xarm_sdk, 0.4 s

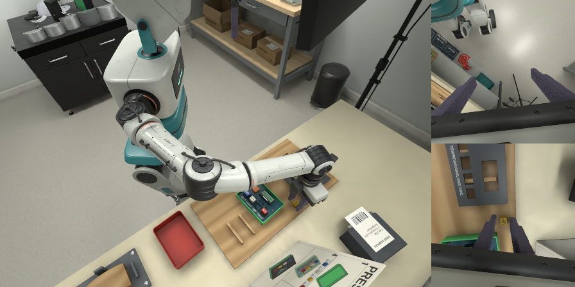R 563 -373 896, 0 -1 -100, 45 -89 0, 33. L 347 271 1195, 0 0 -100, 0 100 0, 128. Base. Camera 342 -722 1662, -7 62 -78, 100 5 -5
right.set_servo_cartesian([562.7, -373.4, 895.6, 179.7, 0.2, 26.9])
right.set_gripper_position(218)
left.set_servo_cartesian([346.7, 271.3, 1195.1, 180.0, 0.0, -180.0])
left.set_gripper_position(850)
base.move(0.0, 0.0, 0.0)

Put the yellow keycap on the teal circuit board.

right.set_servo_cartesian([563.4, -374.1, 895.9, 180.0, 0.3, 39.8])
left.set_servo_cartesian([346.8, 271.3, 1195.1, 180.0, 0.0, -180.0])
